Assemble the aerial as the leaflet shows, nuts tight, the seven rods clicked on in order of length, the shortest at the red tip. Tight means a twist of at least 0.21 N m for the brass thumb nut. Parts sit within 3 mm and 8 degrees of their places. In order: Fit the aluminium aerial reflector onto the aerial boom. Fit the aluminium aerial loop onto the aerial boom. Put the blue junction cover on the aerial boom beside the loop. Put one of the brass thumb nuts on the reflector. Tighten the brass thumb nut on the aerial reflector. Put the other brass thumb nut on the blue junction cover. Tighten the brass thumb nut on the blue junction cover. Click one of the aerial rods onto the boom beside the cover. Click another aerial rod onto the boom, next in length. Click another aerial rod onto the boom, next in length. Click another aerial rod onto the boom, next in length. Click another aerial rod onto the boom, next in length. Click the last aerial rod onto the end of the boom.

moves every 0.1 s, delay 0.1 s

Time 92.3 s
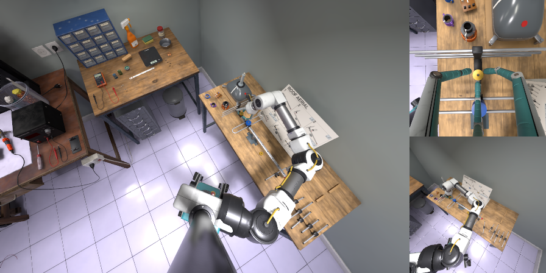C569 R566732382484595528599514507035t500476700i520512699m480512700e617670282

R499499499510438481500
R498499500506437481500
R497499501502441481500
R497499502499459486500
R497499500499479493500
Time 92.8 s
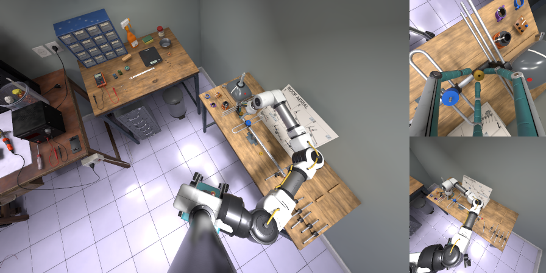C569 R566732382486596525550485585035t500476700i520512699m480512700e616667284

R499499499
hold
hold
hold
Rt500504500i498499500m502499500
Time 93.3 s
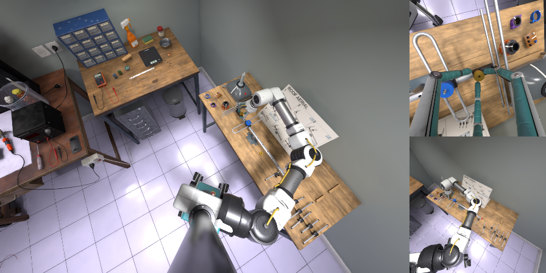C569 R566732381487597522533483593035t500476700i520512699m480512700e615666286

Rt500506500i496498500m504497500
Rt500506500m504497500
Rt500506500i501500500m504498500
Rt500506500i501500500m501500500
Rt500502500
Rt500506498i491495498m509495497
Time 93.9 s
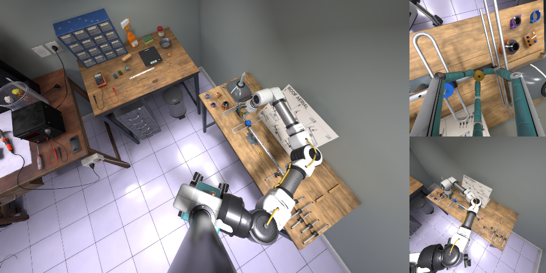C569 R566732381487597522533483593026t500484700i520511700m483510700e615666286

Rt500512495i483491495m517490494
R499499500500504500500t500517493i478488492m522486491
R499499500497522504500t500511496i485492495m515491494
R498498500495543509500
R498498500493558513500
R499499499493564514500i484494495
